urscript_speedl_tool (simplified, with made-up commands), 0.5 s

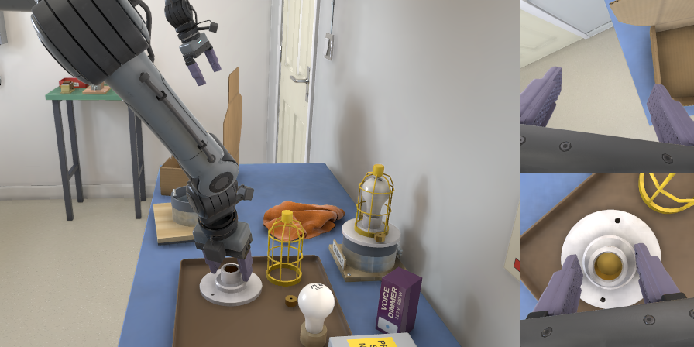R -44 502 810, 14 92 36, 93 0 -36, 58. L -160 240 1553, 42 90 13, -39 31 -87, 94. Base. Camera 549, 1 35 94, 100 -3 0

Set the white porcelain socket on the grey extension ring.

right: speedl(in_tool([-0.004, 0.000, 0.007, -0.01, 0.00, 0.02]), a=5)
right: rq_move(206)
left: speedl(in_tool([0.000, 0.000, 0.000, 0.00, 0.00, 0.00]), a=5)
left: rq_move(0)
set_base([0.000, 0.000, 0.000])
